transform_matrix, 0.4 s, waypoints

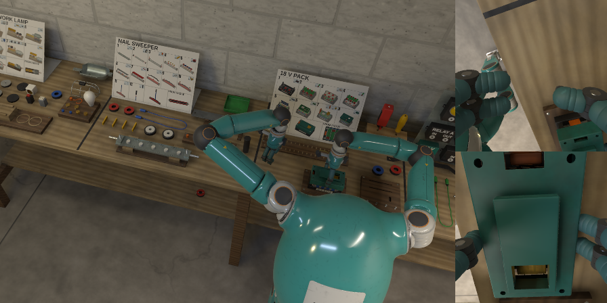R 382 32 83, -1 1 -100, 100 -1 -1, 78, tips 0 -50 146, 12 46 146, -12 46 146. L 343 282 173, 0 0 -100, 93 -37 0, 33, tips 0 26 129, 12 -24 131, -12 -24 131. Base. Camera -786 299 1485, 64 10 -76, 22 -97 6
right matrix: 0.009 1.000 -0.008 0.382 1.000 -0.009 0.013 0.032 0.013 -0.008 -1.000 0.083; gripper: 0.078; thumb: 0.000 -0.050 0.146; index: 0.012 0.046 0.146; middle: -0.012 0.046 0.146
left matrix: 0.367 0.930 0.002 0.343 0.930 -0.367 -0.002 0.282 -0.001 0.003 -1.000 0.173; gripper: 0.033; thumb: 0.000 0.026 0.129; index: 0.012 -0.024 0.131; middle: -0.012 -0.024 0.131
base: 0.000 0.000 0.000

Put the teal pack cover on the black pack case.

right matrix: 0.009 1.000 -0.006 0.382 1.000 -0.009 0.001 0.032 0.001 -0.006 -1.000 0.076; gripper: 0.063; thumb: 0.000 -0.035 0.145; index: 0.012 0.035 0.146; middle: -0.012 0.034 0.146
left gripper: 0.034
